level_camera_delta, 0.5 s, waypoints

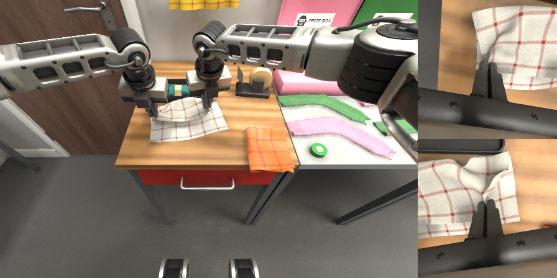R -6 384 438, -5 98 18, 97 0 25, 3. L -165 384 399, -5 98 17, 100 5 0, 3. Base. Head 0 52. Camera 1251, 0 79 62, 100 0 0

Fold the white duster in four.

R507524478497499499497 L508524475497499499501
